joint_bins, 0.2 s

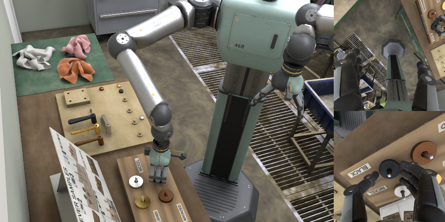R joints 82 40 -107 95 -68 -9 131, 511 -227 74, 0 0 -100, 97 23 0, 50, tips 0 -34 145, 23 32 146, 0 34 146, -23 31 146. L joints 129 33 -96 125 -83 35 -87, 394 117 428, 0 0 -100, 0 -100 0, 126, tips 0 76 145, 23 -74 147, 0 -74 147, -23 -74 147. Torso joints 880. Base. Camera 1307 -10 1160, -71 -18 -68, -31 95 6

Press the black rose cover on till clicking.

128 128 128 128 128 128 128 87 128 130 128 128 125 128 128 126 128 128 125 128 128 128 128 128 128 128 128 255 128 128 128 128 128 128 128 128 128 128 128 128 128 128 128 128
